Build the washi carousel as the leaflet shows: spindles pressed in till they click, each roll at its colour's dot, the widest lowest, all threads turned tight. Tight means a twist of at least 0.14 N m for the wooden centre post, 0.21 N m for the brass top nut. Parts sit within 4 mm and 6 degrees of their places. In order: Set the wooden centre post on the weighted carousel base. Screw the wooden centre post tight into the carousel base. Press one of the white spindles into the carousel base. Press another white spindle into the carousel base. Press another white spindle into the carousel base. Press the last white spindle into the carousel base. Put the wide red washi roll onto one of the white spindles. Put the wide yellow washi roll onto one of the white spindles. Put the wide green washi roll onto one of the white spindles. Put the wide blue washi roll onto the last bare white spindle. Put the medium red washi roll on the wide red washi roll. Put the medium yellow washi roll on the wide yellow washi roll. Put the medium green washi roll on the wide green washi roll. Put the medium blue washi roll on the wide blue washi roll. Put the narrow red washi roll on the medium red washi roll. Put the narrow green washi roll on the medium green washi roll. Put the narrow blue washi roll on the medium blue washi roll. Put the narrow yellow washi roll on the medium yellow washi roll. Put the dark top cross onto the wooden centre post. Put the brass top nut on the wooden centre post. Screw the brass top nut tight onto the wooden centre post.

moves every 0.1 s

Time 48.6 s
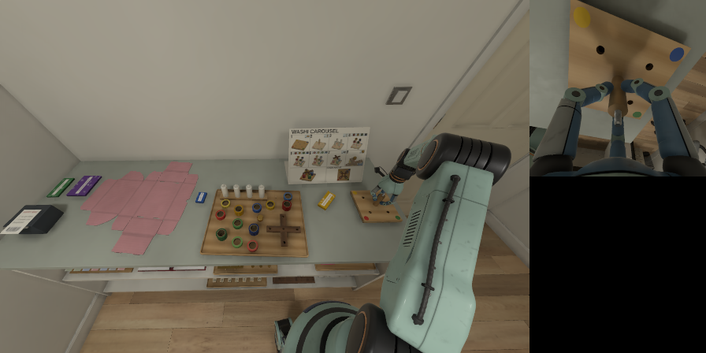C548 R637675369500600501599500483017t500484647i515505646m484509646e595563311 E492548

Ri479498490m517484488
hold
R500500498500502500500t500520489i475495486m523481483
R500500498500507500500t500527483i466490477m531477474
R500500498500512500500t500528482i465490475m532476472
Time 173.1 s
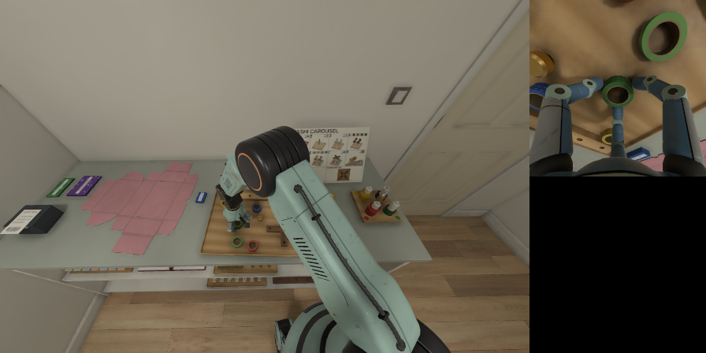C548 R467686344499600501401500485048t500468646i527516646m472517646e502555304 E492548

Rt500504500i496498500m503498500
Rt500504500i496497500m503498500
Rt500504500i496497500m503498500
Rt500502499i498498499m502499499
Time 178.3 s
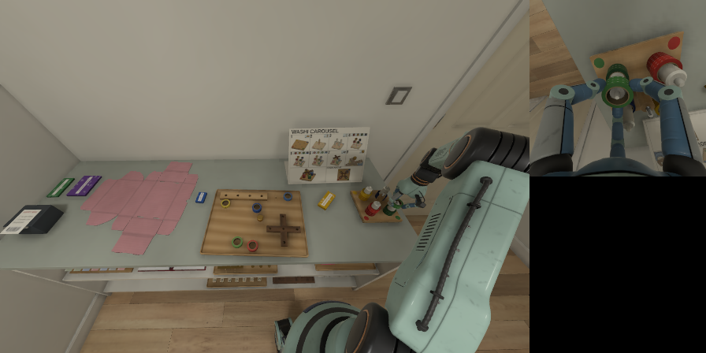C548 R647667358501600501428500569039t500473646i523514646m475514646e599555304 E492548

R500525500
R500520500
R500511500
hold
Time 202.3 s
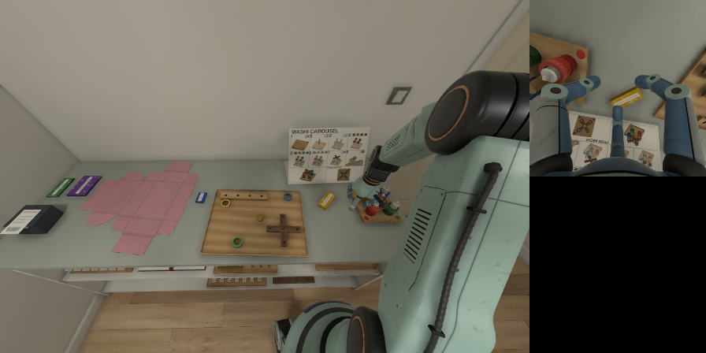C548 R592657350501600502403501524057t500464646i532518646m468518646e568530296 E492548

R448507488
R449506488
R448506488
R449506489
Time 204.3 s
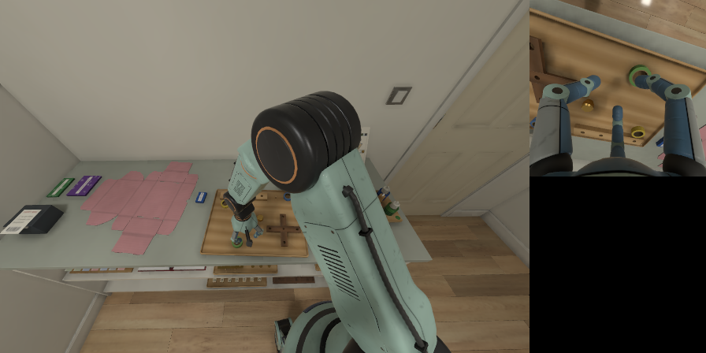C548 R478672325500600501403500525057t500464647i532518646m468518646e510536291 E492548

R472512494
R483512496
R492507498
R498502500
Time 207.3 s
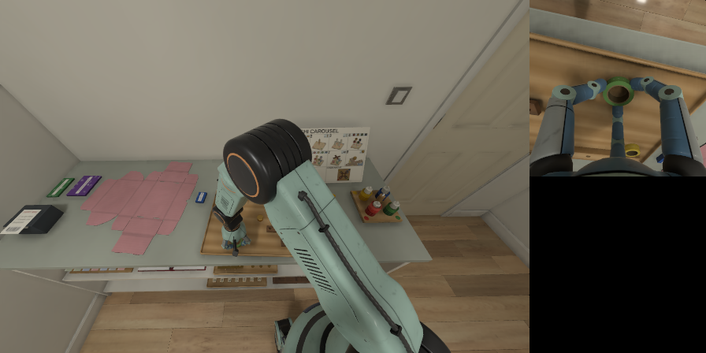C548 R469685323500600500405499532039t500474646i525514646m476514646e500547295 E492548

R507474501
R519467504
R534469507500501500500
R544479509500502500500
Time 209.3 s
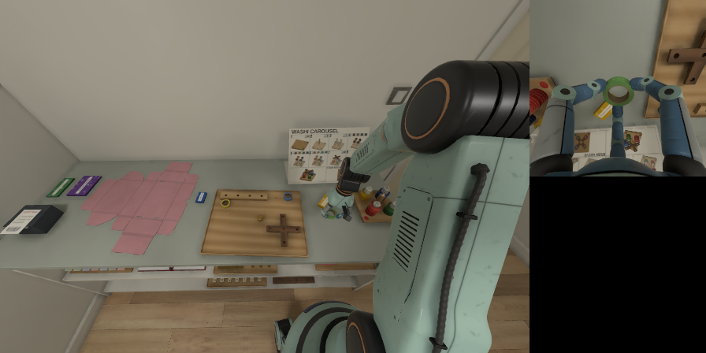C548 R571661343499600500417499555039t500474646i525514646m476514646e559527295 E492548

R551495511500504499500
R552495511500505499500
R552494511500505499500
R552494511500504499500
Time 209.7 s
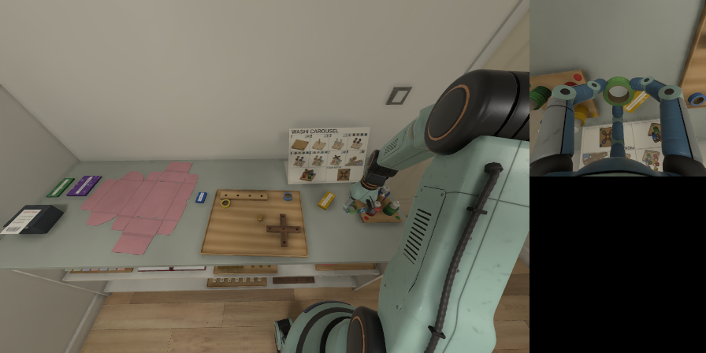C548 R591658347499600500420499560039t500474646i525514646m476514646e569530296 E492548

R552495511500504499500
R552495511500504499500
R551495510500503499500
R552494510500503499500
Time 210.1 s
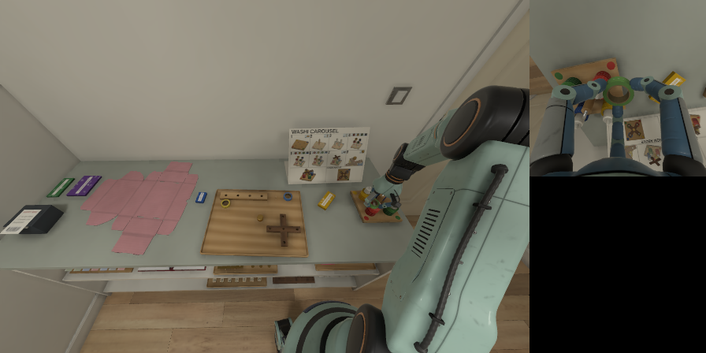C548 R617656352500600500424500565039t500474646i525514646m476514646e580535298 E492548

R552495511501503500500
R552496511501503500500
R550499510500503499500
R545503509500503499500
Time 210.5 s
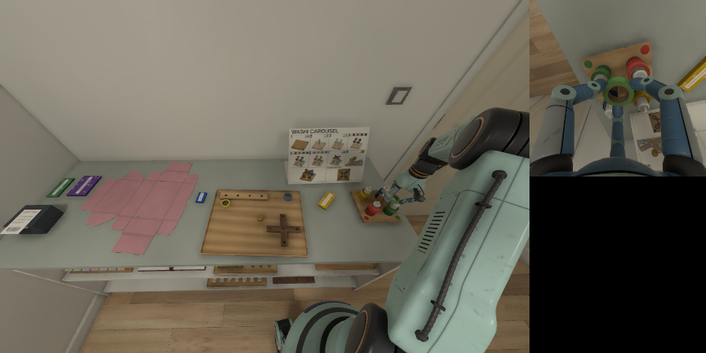C548 R639654357499600500427500568039t500474646i525514646m476514646e592544300 E492548

R533508507i483492493m515490493
R520512504
R510510502
R504505501
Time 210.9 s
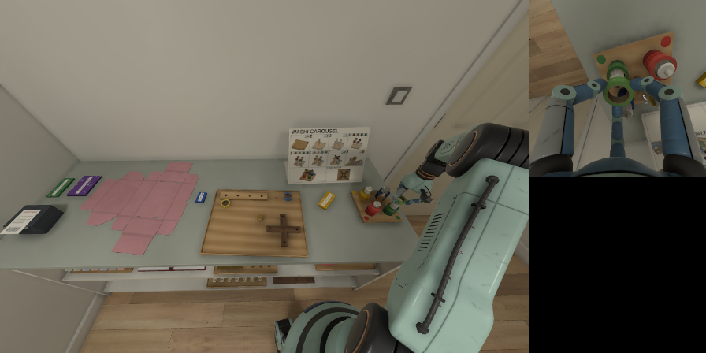C548 R648658358500600500428500569039t500474646i524514646m475514646e598552302 E492548

hold
hold
hold
R500509500
R500519500
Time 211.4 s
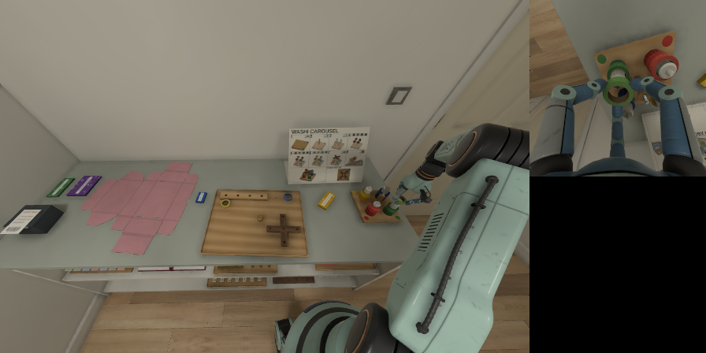C547 R648660359500600500428500569039t500474646i524514646m475514646e599553303 E492548

R500524500
R499522500
R499516500500500499500i484490493
R500509500
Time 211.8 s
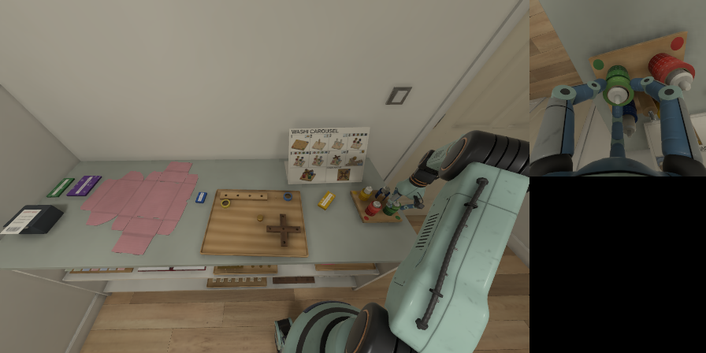C548 R648668358500600500428500569039t500474646i524514646m475514646e600557305 E492548

hold
R500501499
hold
R500500500
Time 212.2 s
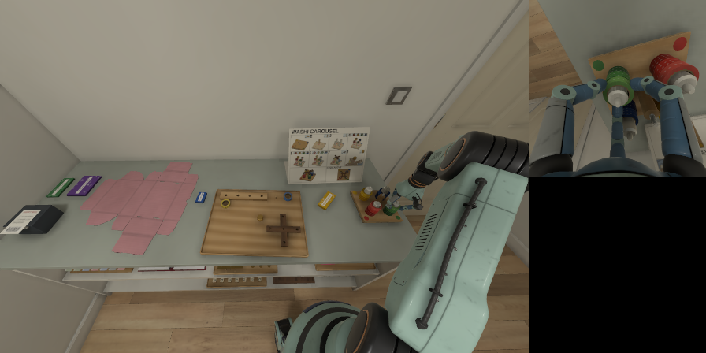C548 R648670358501600500428500569039t500474646i525514646m475514646e600558305 E492548

Rt500510496i488493495m512493495
Rt500503499i496498499m504498499
R500498500t500499500i501501500m499500500
R500496500t500497500i503502500m497501500
R500492500t500495500i504502500m496502500
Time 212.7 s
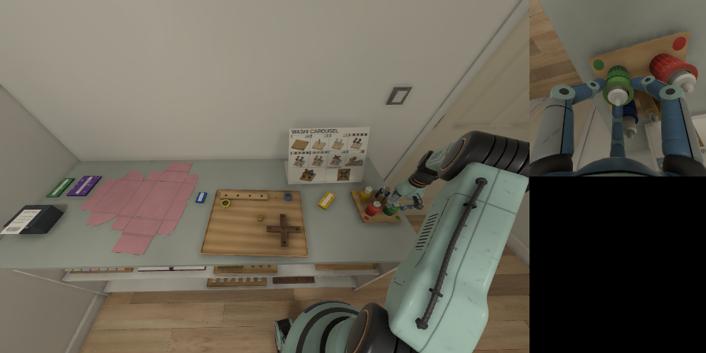C548 R648669359501600500428500569044t500472647i526515647m473515647e600557305 E492548

R500482500t500491500i507504500m493504500
R498473500i505503500m495503500
R490466502500501500500t500496500
R479465505500503500500m500501500
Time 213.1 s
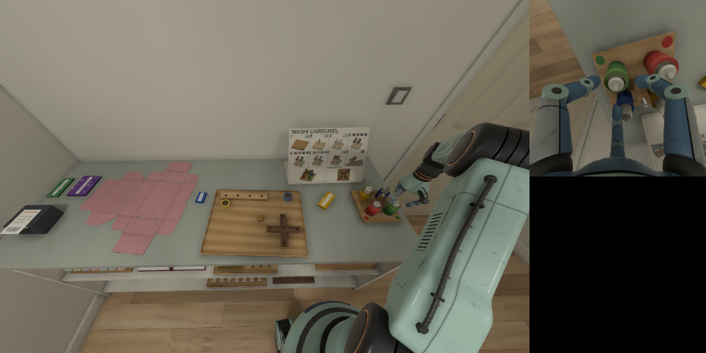C547 R646658359501600501428500569058t500463647i532518647m468518647e597551302 E492548

R464478508500505501500
R453495510499506501500
R449504510499507500500
R448508511500509500500
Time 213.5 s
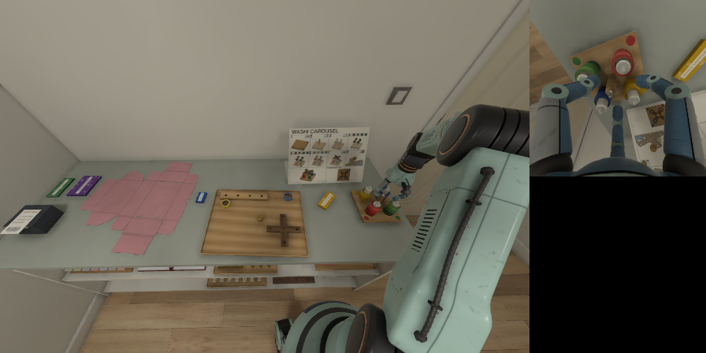C548 R627653363501600500434501576058t500463647i532519647m468519647e586543302 E492548

R448510510500510501500
R449510510500510501500
R449510510500510500500
R449510510500511500500
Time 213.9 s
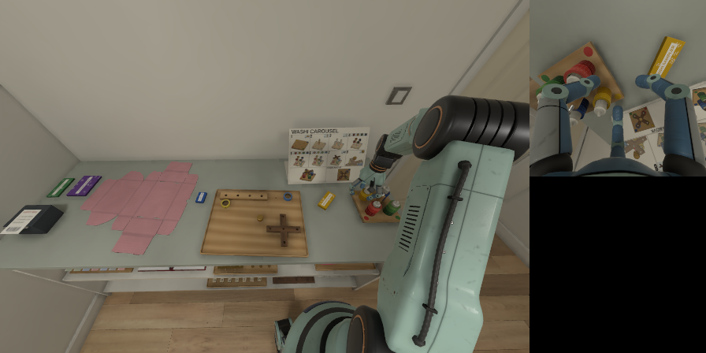C548 R604658367501600500447500585058t500463647i532519647m468519647e575541306 E492548

R449510511501511501500
R449510511501511501500
R449510510500511501500
R449510510500511501500
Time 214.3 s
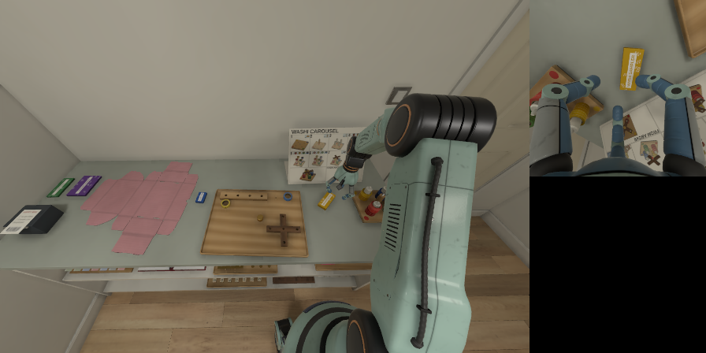C548 R582662372500600500462500593058t500463647i532519647m468519647e565542309 E492548

R449510510500511500500
R449510510500511500500
R450510511501510501500
R449510511501509501500
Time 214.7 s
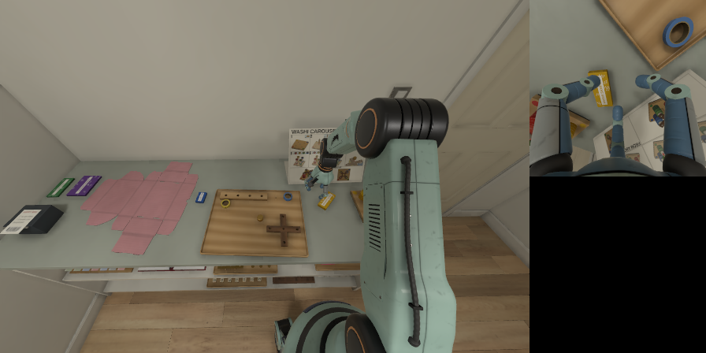C548 R559667377500600501478500598058t500463647i532519647m468519647e554545313 E492548

R450510510500508501500
R450511510500508501500
R454513510501507500500
R462514508501505500500
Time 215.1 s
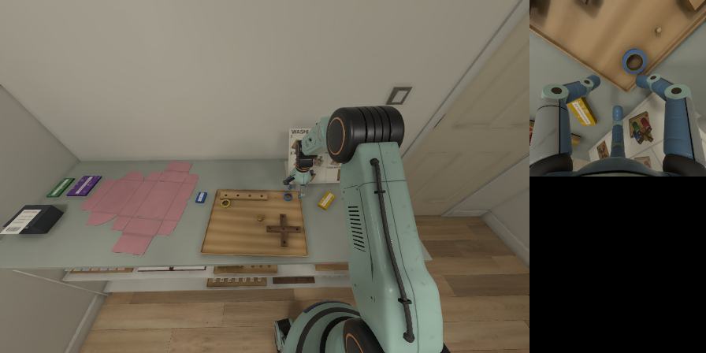C548 R537672381501600501490499600058t500463647i532519647m468519647e543551317 E492548

R473514505500503501500
R484512503
R493507501
R498502501
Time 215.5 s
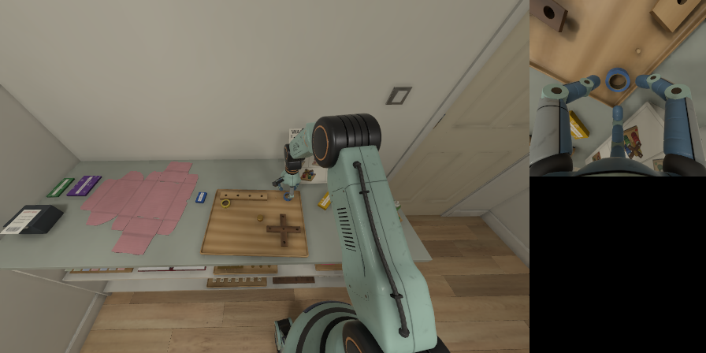C548 R529677383500600500493500600058t500463647i532519647m468519647e538555319 E492548

hold
hold
R501507500500502500500
R502514500500504500500
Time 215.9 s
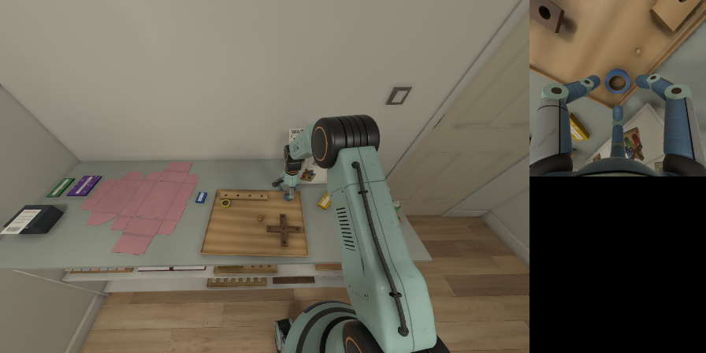C547 R529679383500600500495500600058t500463647i532519647m468519647e538556320 E492548

R501517500
R500517500
R500514500
R500511500
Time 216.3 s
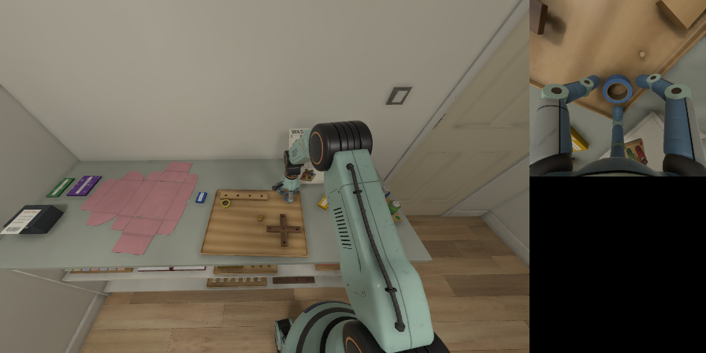C548 R529685383500600500496500600058t500463647i532519647m468519647e538561322 E492548

R500506500
R500502500
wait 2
Rt500505500i495497500m504497500
hold
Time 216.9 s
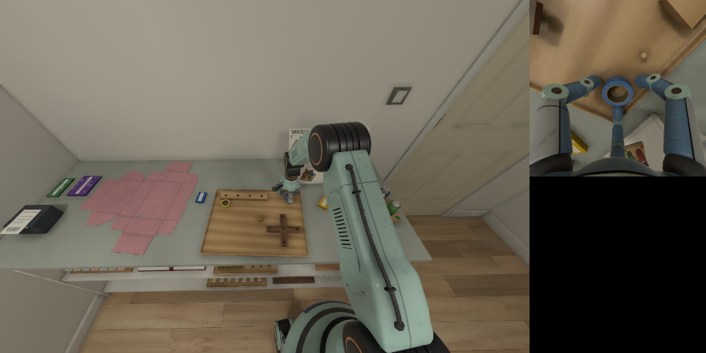C548 R529687383500600501496499600056t500464647i532518647m469518647e538562323 E492548

Rt500505500m504497500
Rt500505500i495497500m504498500
Rt500505500i495497500m504498500
Rt500505500m504498500
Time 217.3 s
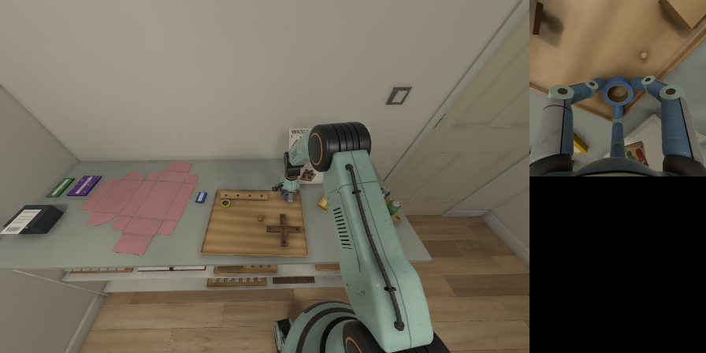C548 R529687383500600501496499600043t500471647i526515647m474515647e538562323 E492548

Rt500501500i499500500m501499500
Rt500505498i493496497m506497497
Rt500510496i487492494m513493495
Rt500514495i483490492m517490493
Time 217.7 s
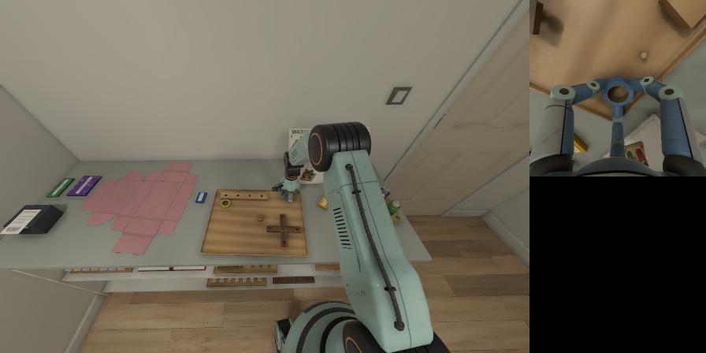C548 R529687383500600501496499600040t500473646i524514646m475514646e538562323 E492548

R500494500t500513495
R500484500
R507474500
R519468499
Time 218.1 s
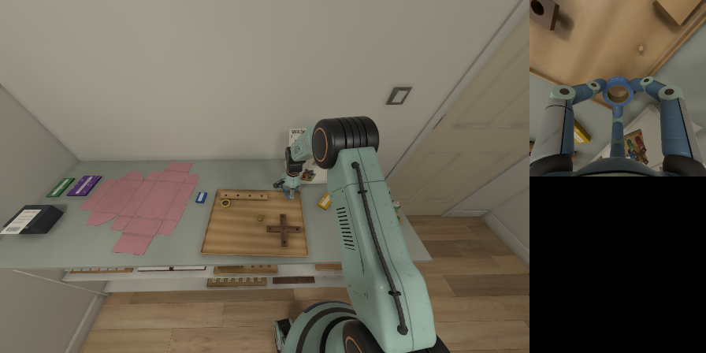C548 R532678383500600501496499600039t500473646i524514646m476514646e539557321 E492548

R532467499500499500500
R542476499500498500500
R548484499500498500500
R552487499499497500500
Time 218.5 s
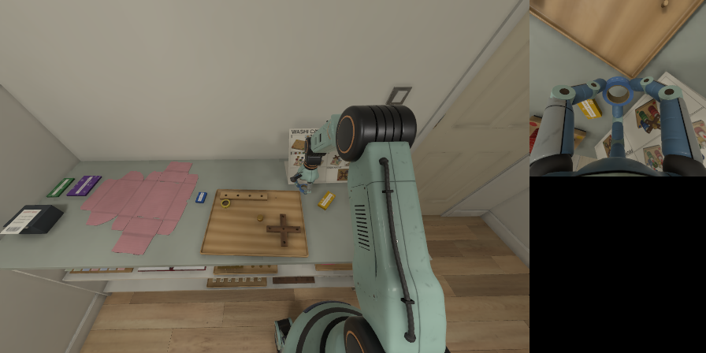C548 R550668382499600501494499600039t500473646i524514646m476514646e548549316 E492548

R552489499499497499500
R552489499500497499500
R551490499500496500500
R551490499500496500500
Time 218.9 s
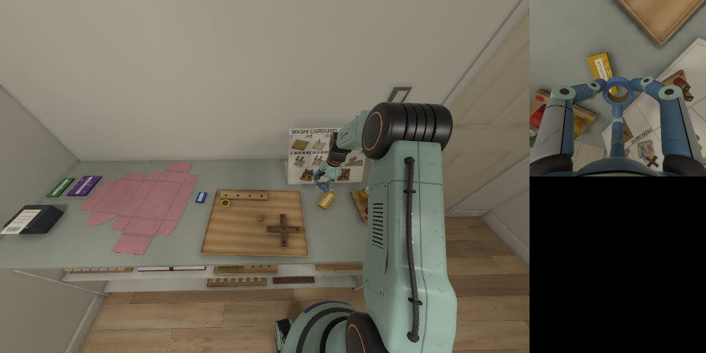C547 R573663382499600501488499599039t500473646i524514646m476514646e560547315 E492548

R551490499500497499500
R552490499500496499500
R551490499499496499500
R552490499499496499500
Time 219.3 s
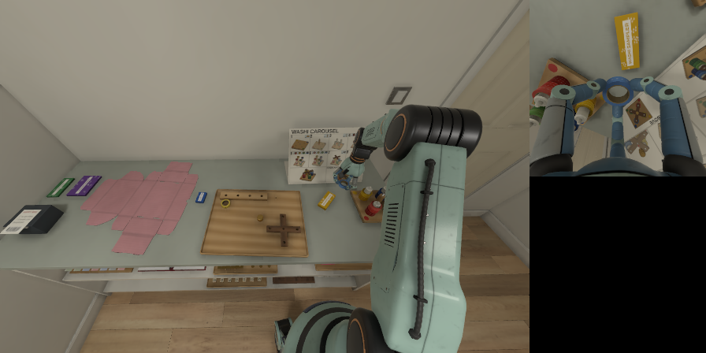C548 R596659381500600500482500598039t500473646i524514646m476514646e571548313 E492548

R552490499500496500500
R551490499500497500500
R551490498500497499500
R552490499500497499500
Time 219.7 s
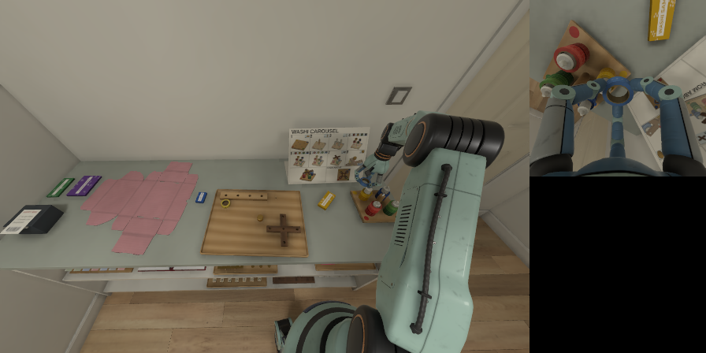C548 R619654381500600500477500597039t500473646i524514646m476514646e582552312 E492548

R551491499500497500500
R552493499500497500500
R548499499
R543507499500498499500
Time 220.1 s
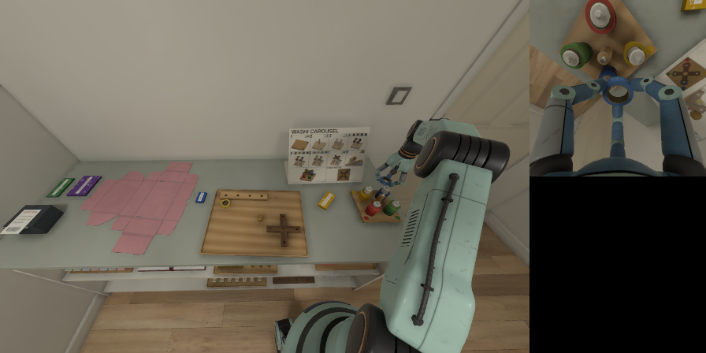C548 R641652380499600500473500596039t500473646i524514646m476514646e594561312 E492548

R530513500
R517517500
R505514500
R501506500
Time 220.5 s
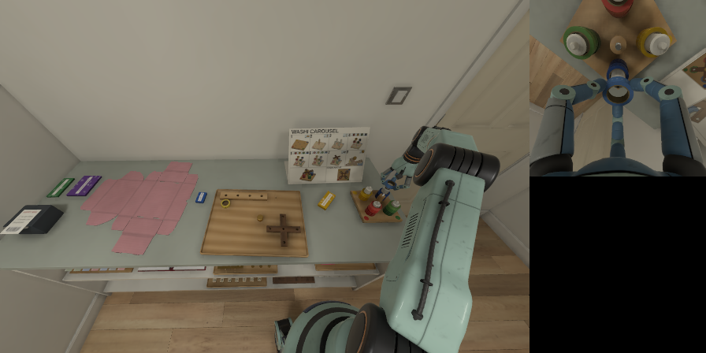C548 R647658380500600500472500596039t500473646i524514646m476514646e599570313 E492548

hold
hold
R499509500
R499519500
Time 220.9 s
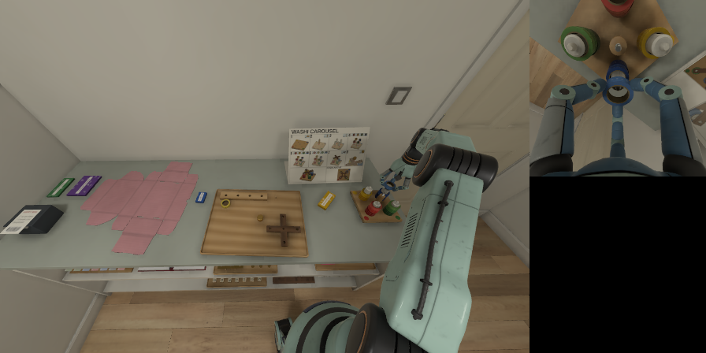C547 R647661380500600500472500596039t500473646i524514646m476514646e599570313 E492548

R500523500
R500521500
R500516500
R500509500
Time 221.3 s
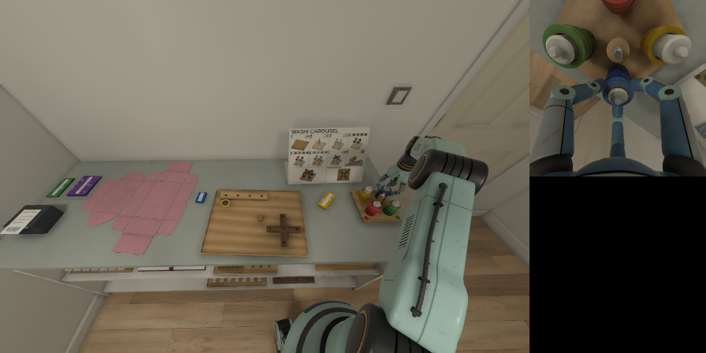C548 R647669380500600500472500596039t500473646i524514646m476514646e600575314 E492548

R499504500
hold
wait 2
Rt500506498i492495497m508496497
R500498500t500501500i499500500m501500500
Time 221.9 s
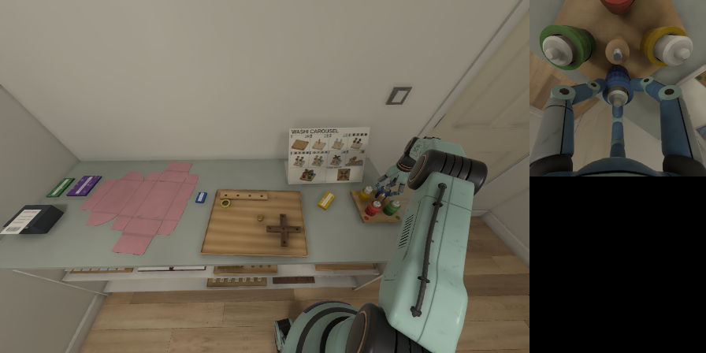C548 R647670380500600500472500596040t500473646i524514646m475514646e600575314 E492548

R500496500t500498500i502501500m498501500
R501492500t500496500i503502500m497502500
R501482500t500493500i505503500m495503500
R497472500t500494500i505503500
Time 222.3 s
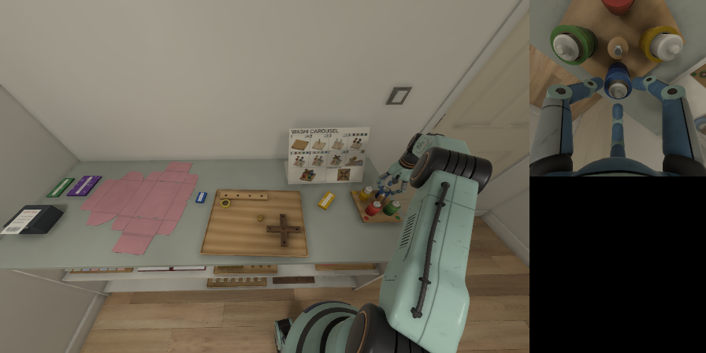C548 R647664380500600500472500596050t500467647i528517646m471517646e599573314 E492548

R484468499i503502500
R469471499
R457481498500501500500
R449493497500502500500
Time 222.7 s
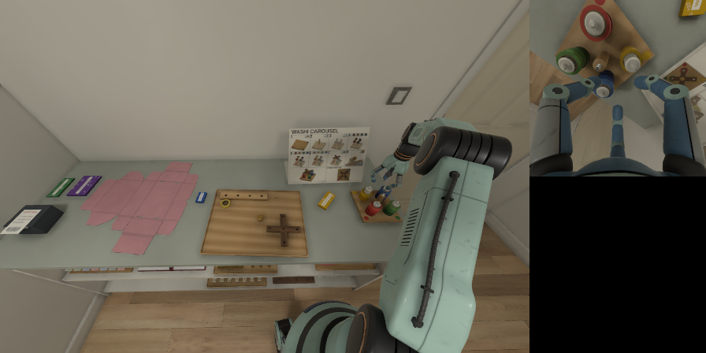C547 R632654379501600501473499596055t500465646i530518646m469518646e592558311 E492548

R447502497500502500500
R446505498500502500500
R447505498499502501500
R447505497499502501500
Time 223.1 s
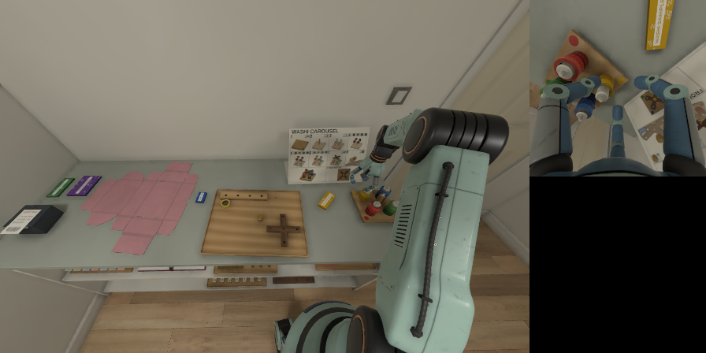C548 R612655378501600501476499597055t500465646i530518646m469518646e579549311 E492548

R446506497500502501500
R447505497500502501500
R446505497500503500500
R448505498500503500500
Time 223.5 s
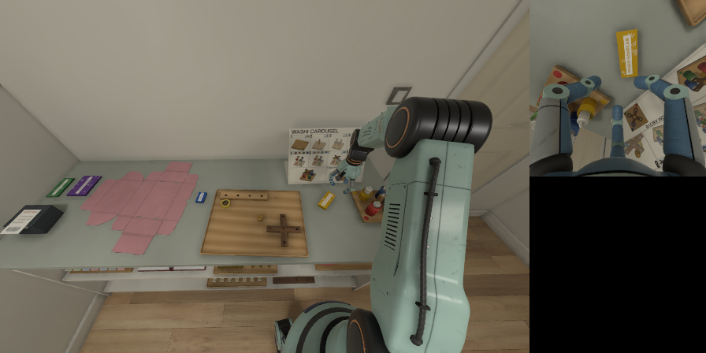C548 R585658377501600501480499598055t500465646i530518646m469518646e568543310 E492548

R446505498500503501500
R448506497500502501500
R447506498500502501500
R446505498500503501500
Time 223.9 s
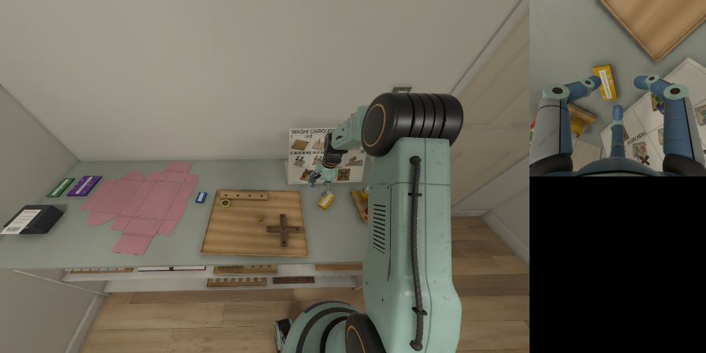C548 R561661376500600501484499599055t500465646i530518646m469518646e556541310 E492548

R447505497500503500500
R447506497500503500500
R447506498500503501500
R448505498500503501500
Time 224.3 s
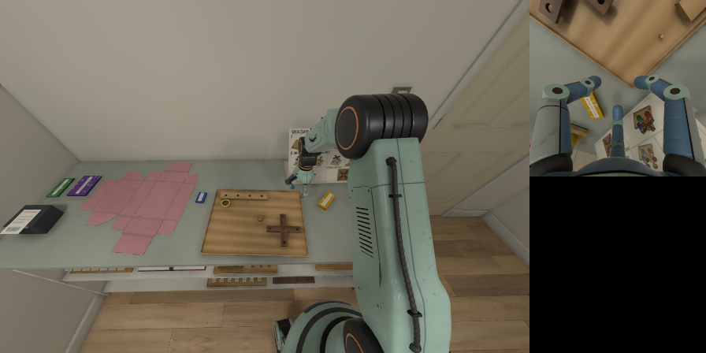C548 R538663375501600501489499599055t500465646i530518646m469518646e545542311 E492548

R447505497500503501500
R447506497500502501500
R447506498500502501500
R448506498500503501500
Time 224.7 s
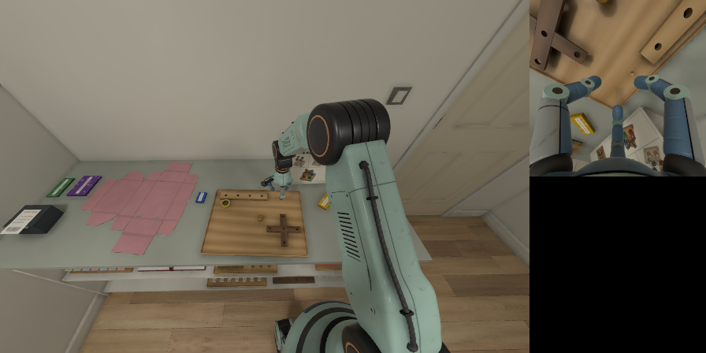C548 R514666374500600501493499600055t500465646i530518646m469518646e533545311 E492548

R447506497500503500500
R446506497500502500500
R447505498501502501500
R448506498501502501500
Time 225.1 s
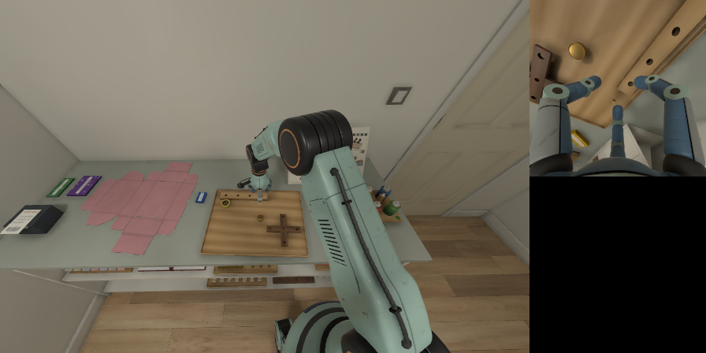C548 R490668373500600501497499600055t500465646i530518646m469518646e520550311 E492548

R446506498500502501500
R446506498500502501500
R447506498500502501500
R448507498500502500500
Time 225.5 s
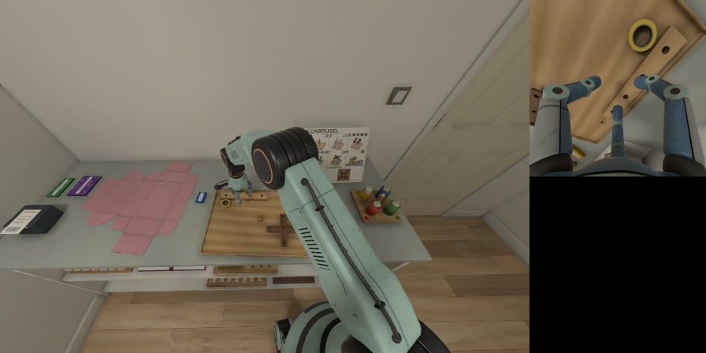C548 R467671372500600500500500600055t500465646i530518646m469518646e508559311 E492548

R451509497
R459510498501501501500
R471511499
R482512499
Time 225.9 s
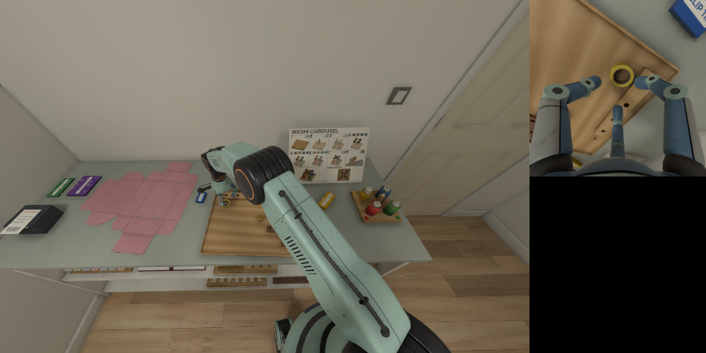C548 R451675371500600501502499600055t500465646i530518646m469518646e498570310 E492548

R492507500
R498502500
hold
hold
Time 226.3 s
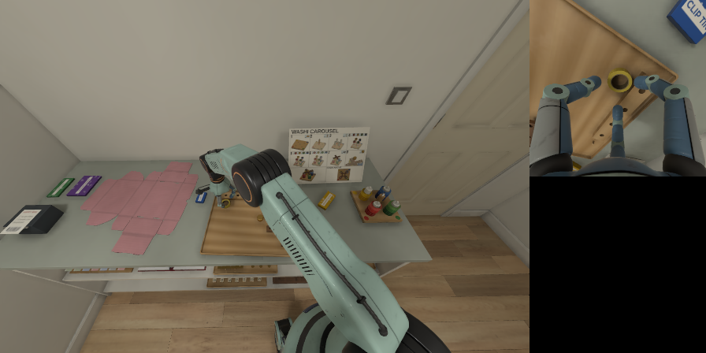C548 R449677371500600501502499600055t500465646i530518646m469518646e497572310 E492548

R500507501
R500514501
R500517500
R500516500
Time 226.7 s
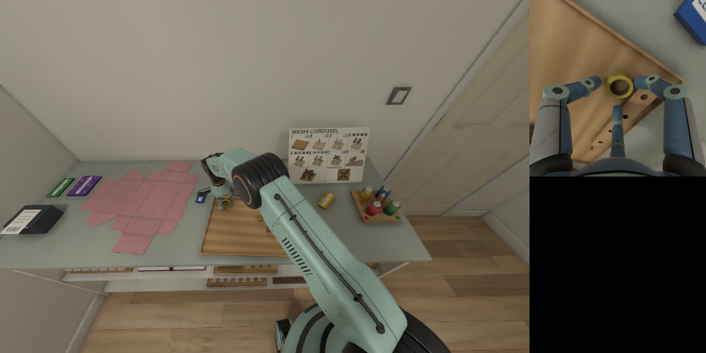C548 R449682371500600501501499600055t500465646i530518646m469518646e497576311 E492548

R500515500
R500512501
R500506500
hold
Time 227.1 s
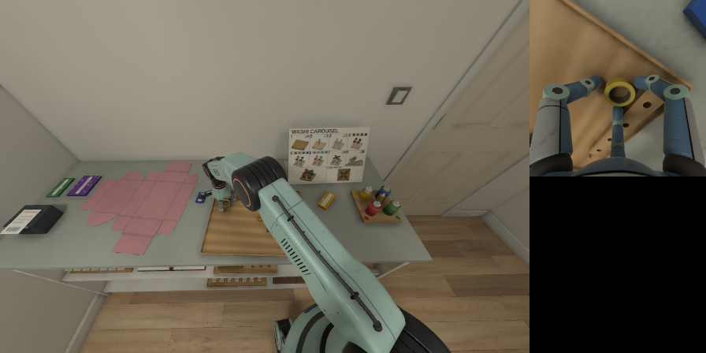C548 R449687371500600501501499600055t500465646i530518646m469518646e496579312 E492548

hold
hold
Rt500505500i496497500m504498500
hold
Rt500505500m504498500
